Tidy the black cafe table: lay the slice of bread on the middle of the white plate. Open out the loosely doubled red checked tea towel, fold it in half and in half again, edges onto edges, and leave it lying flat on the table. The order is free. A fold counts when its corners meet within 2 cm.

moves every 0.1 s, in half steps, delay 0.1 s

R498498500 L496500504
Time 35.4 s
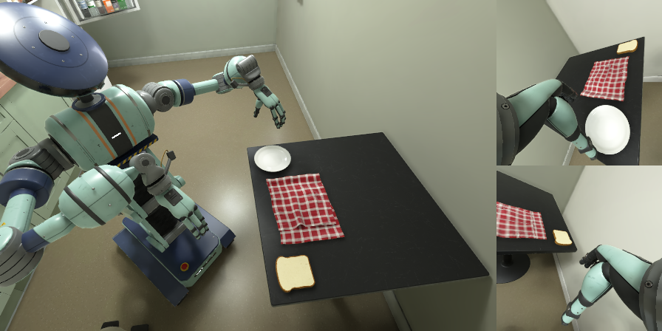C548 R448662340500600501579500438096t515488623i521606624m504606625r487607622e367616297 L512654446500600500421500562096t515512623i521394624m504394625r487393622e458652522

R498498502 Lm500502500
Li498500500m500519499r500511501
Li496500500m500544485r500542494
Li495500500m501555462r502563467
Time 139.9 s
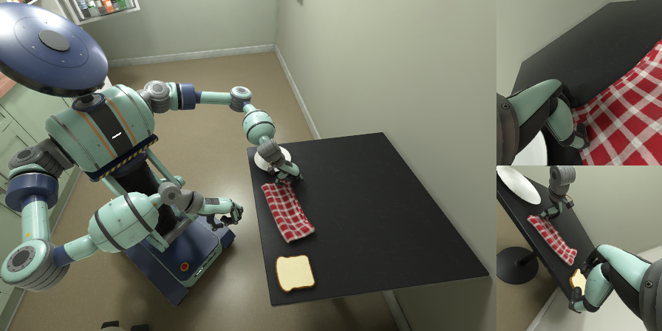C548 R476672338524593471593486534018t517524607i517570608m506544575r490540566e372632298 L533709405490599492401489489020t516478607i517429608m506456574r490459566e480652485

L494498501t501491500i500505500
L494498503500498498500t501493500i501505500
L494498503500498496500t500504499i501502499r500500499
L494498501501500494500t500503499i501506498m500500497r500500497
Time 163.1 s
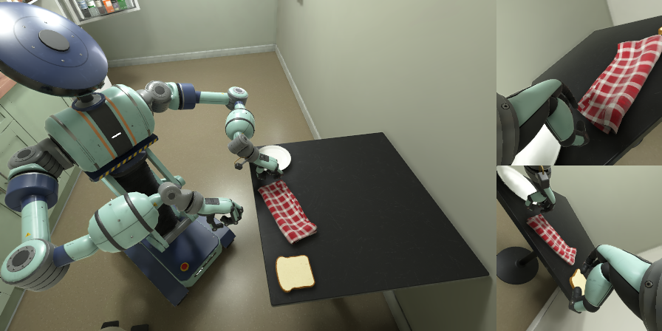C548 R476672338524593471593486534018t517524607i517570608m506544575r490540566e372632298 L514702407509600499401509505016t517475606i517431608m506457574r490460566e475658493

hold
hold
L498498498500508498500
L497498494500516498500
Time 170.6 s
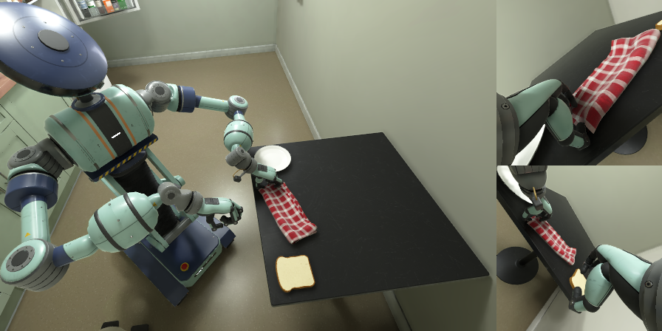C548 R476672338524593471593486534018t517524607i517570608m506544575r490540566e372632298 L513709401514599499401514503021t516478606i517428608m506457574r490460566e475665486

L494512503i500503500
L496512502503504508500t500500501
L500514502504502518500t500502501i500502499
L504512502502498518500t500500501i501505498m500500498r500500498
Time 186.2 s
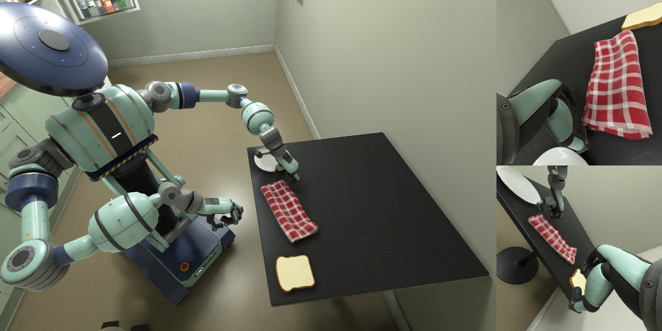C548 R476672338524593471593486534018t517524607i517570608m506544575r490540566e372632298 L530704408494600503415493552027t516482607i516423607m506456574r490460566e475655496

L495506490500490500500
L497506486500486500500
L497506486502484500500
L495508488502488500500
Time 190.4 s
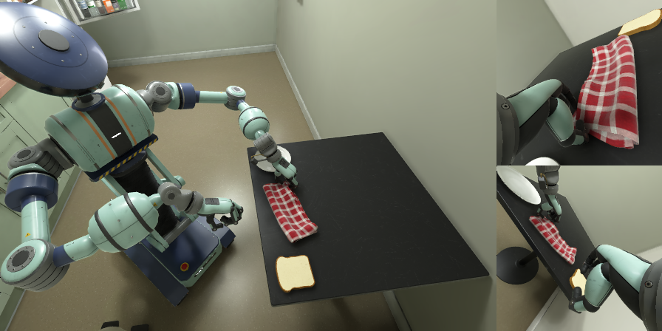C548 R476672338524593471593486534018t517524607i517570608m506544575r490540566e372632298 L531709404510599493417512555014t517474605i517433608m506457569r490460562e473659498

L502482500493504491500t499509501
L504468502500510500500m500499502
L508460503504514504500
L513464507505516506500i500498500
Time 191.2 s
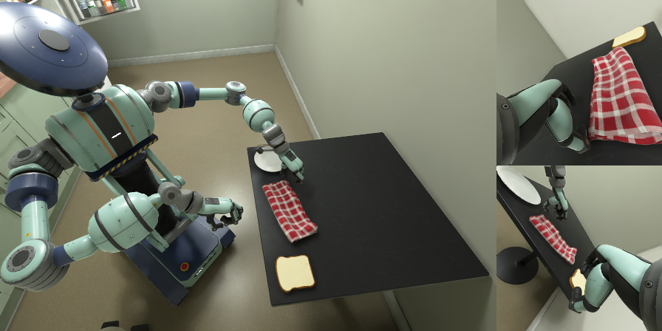C548 R476672338524593471593486534018t517524607i517570608m506544575r490540566e372632298 L538701405508599491430512570028t516482607i516424607m506456574r490460566e473654500

L546506517507534505500
L544506519507536505500
L542504518506534503500t500501500
L540504516506532501500
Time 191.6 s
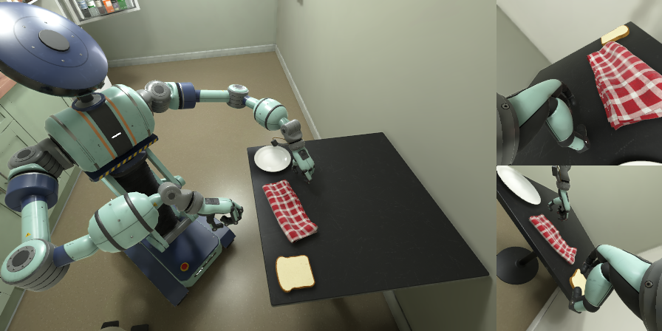C548 R476672338524593471593486534018t517524607i517570608m506544575r490540566e372632298 L548703409502600495449506586027t516482606i516424607m506456574r490460566e476654494

L532504515506528501500
L526504513506522501500
L521502510504518502500
L515502508502514500500
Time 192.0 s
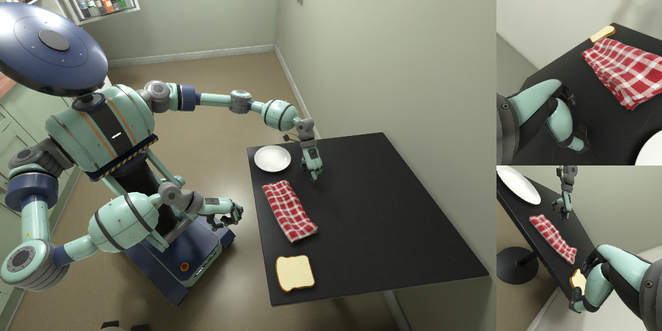C548 R476672338524593471593486534018t517524607i517570608m506544575r490540566e372632298 L555704412500600499466501594028t516483606i516424607m506456574r490460566e479654483

L505500506502508500500
hold
hold
hold
L490494501500490498500t499503502i499496502
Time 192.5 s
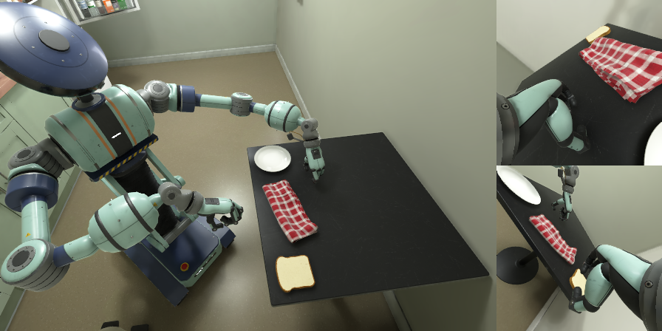C548 R476672338524593471593486534018t517524607i517570608m506544575r490540566e372632298 L557704413499600500472500596028t516483606i516424607m506456574r490460566e481654478

L482490498500482498500t499507508i499493508
L472486499498474498500t499510512i499491512
L465484496496468498500t500510514i500490515e493494531
L461484494496464496500t501509510i500490510
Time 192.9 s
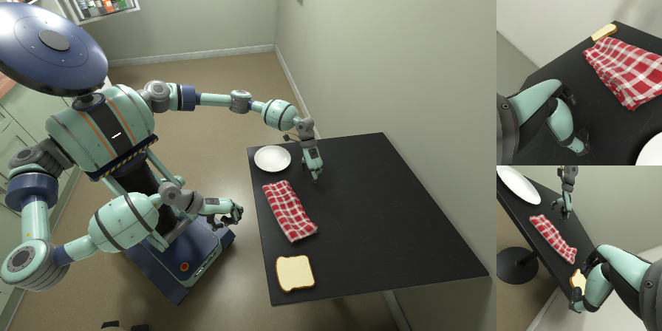C548 R476672338524593471593486534018t517524607i517570608m506544575r490540566e372632298 L554703412500600499461501592038t515489614i515416616m506456574r490460566e479654485

L461484492496462496500t502508505i500495504
L461484492496462498500t502506502i500496501
L461482494498462498500t500504501i500497500
L461482494498462498500t498502500i500498500
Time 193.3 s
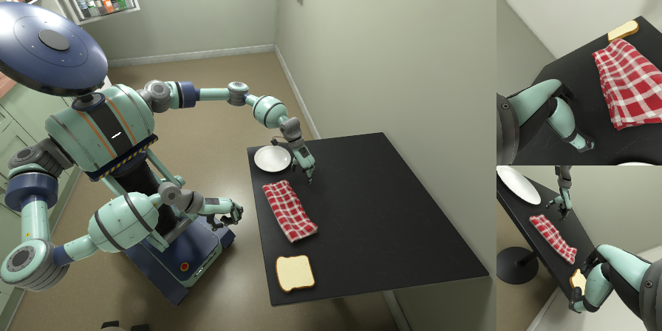C548 R476672338524593471593486534018t517524607i517570608m506544575r490540566e372632298 L546700410503600497437504578054t517500624i515406625m506456574r490460566e476651495

L461484494496460498500
L463486494496462498500
L465486494498462498500
L467488493498462496500
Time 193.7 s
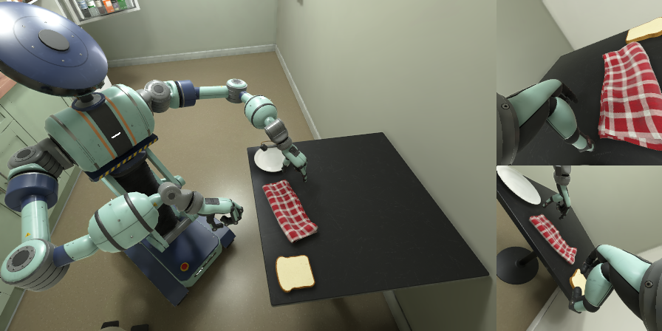C548 R476672338524593471593486534018t517524607i517570608m506544575r490540566e372632298 L539697408506600496418507557057t515502624i515404625m506456574r490460566e475650499

L471492493498462496500
L473494495498462496500
L476496497498462496500
L476498497500462496500e513518454
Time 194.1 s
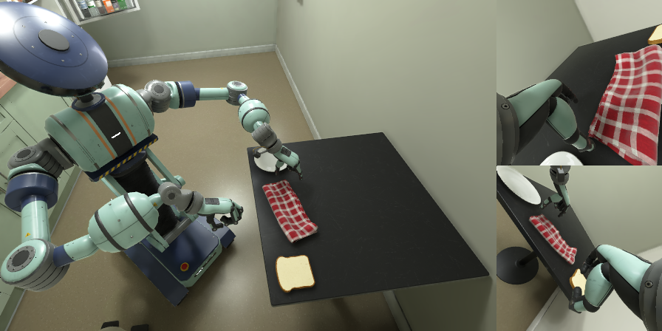C548 R476672338524593471593486534018t517524607i517570608m506544575r490540566e372632298 L533695407509600497406510532057t515502624i515404625m506456574r490460566e475652496

L475498495500462498500
L475498495500462496500
L477500494500462496500
L477500494500464496500
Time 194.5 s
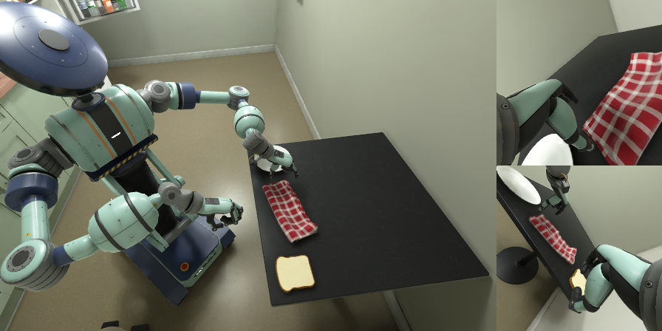C548 R476672338524593471593486534018t517524607i517570608m506544575r490540566e372632298 L528695406513599500401513504057t515502624i515404625m506456574r490460566e477655490

L477498496500464496500
L476498497502464496500
L477498496502466498500
L481500496500470498500
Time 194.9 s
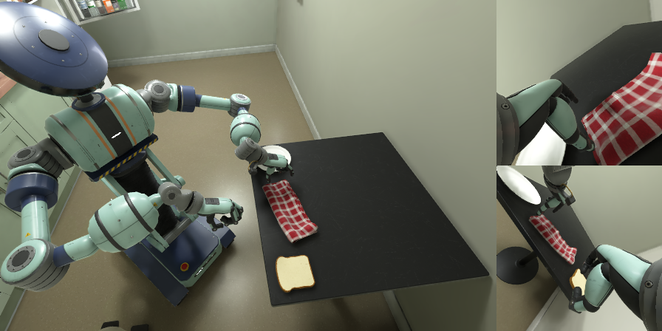C548 R476672338524593471593486534018t517524607i517570608m506544575r490540566e372632298 L523695404516599503404516477057t515502624i515404625m506456574r490460566e478660481

L486498497500474498500e505510451
L488500497502480498500e504508457
L490498499502486498500e502506464
L492500501502492500500
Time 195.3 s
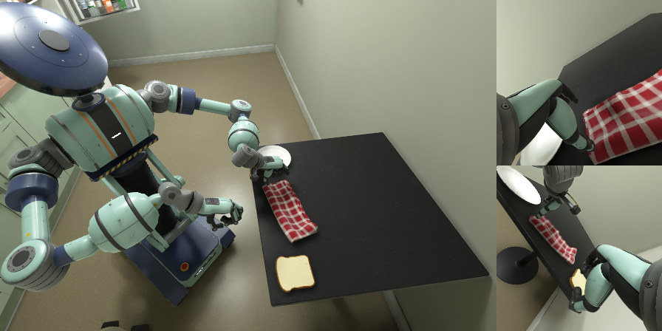C548 R476672338524593471593486534018t517524607i517570608m506544575r490540566e372632298 L520695403516598507410518459057t515502624i515404625m506456574r490460566e479662473

hold
hold
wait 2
L498506500498500500500
L496514500
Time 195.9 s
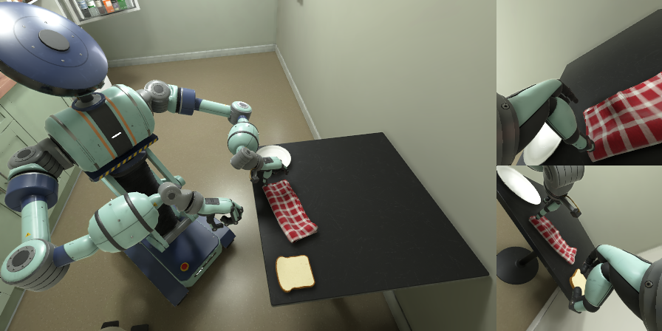C548 R476672338524593471593486534018t517524607i517570608m506544575r490540566e372632298 L520696403516598508412518456057t515502624i515404625m506456574r490460566e479662471

L492518501
L488516499
L486514499
L486512499
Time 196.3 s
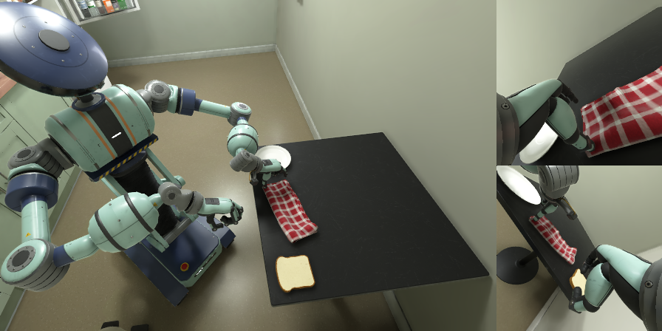C548 R476672338524593471593486534018t517524607i517570608m506544575r490540566e372632298 L519699403516598507412518456057t515502624i515404625m506456574r490460566e478664472

L488512499500500502500
L490510499
L494508501498500502500
L496506500
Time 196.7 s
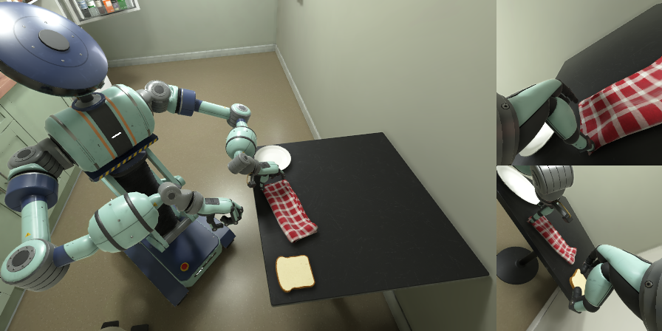C548 R476672338524593471593486534018t517524607i517570608m506544575r490540566e372632298 L516702403515599508412517456057t515502624i515404625m506456574r490460566e478665471

L498502502498500502500
hold
hold
hold
